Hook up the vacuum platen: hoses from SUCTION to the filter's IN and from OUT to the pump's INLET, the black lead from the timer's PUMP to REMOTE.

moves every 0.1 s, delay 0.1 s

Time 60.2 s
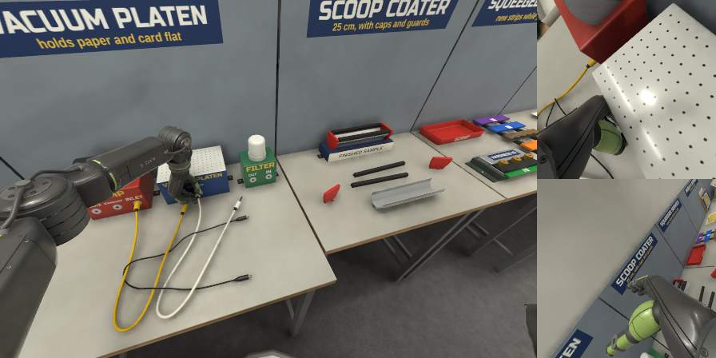C544 R538494353435519573575502566096t515488623i521606624m504606625r487607622l472604602e607533297 L440636371547587515582451528008t514462624i521438626m505440626r488443623l473446609e416566300

hold
hold
L498497506
L499498501
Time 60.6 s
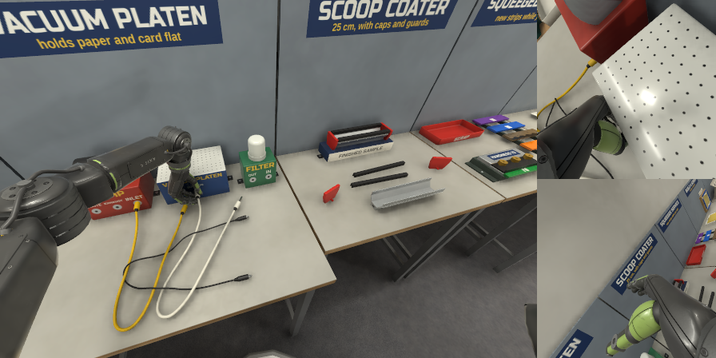C544 R538494353434519573575502566096t515488623i521606624m504606625r487607622l472604602e607533297 L440636371547587516582451528008t514462624i521438626m505440626r488443623l473446609e416566300

L500499498
L501500496
L501500496
hold
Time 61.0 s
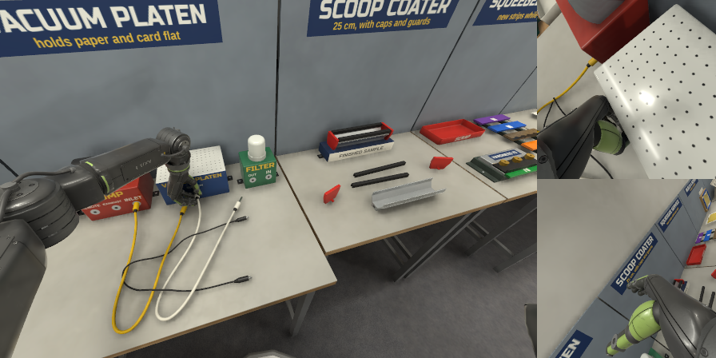C544 R538494353435520573575502566096t515488623i521606624m504606625r487607622l472604602e608533295 L440636369547587518582450527008t516462624i521439626m505440626r488444622l473446609e413565297

hold
hold
Lt506454472i498530486
Lt504465481i498523490m499511494r500503498l499497500
Lt500490496i499507497m499501498r499495499l499491500
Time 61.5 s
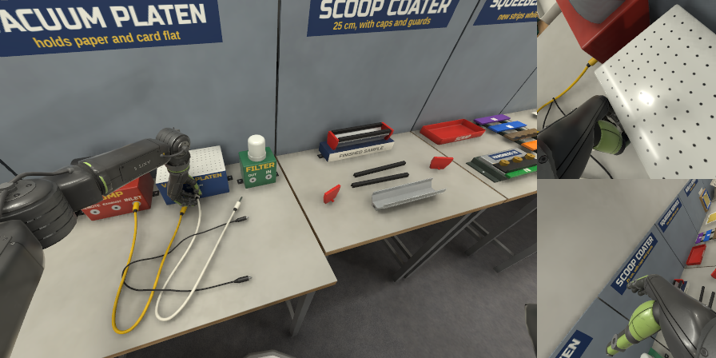C544 R539494353435520573575502566096t515488623i521606624m504606625r487607622l472604602e608533295 L440636369547587518582450527008t516462624i521439626m505440626r488444622l473446609e412565297

Lt499509500i501496499m499494499r500491499l500490500
Lt499511501i502495499m500493500r500489500l500491500
L500499496t499512501i502495499m500493500l500492500
Lt499507501i501497500m500497500r500496500l500494500
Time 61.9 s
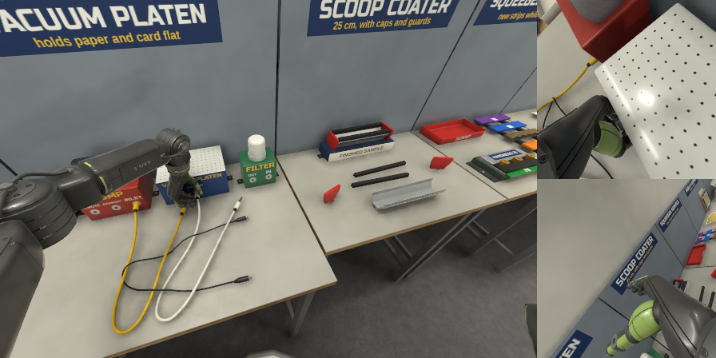C544 R539494352435520573575502566096t515488623i521606624m504606625r487607622l472604602e608533295 L440636368547587518582450527017t516468624i521436625m504436625r488436621l472436609e412565297

Lt500502500
Lt500499500r500501500
Li499501500
L499497498
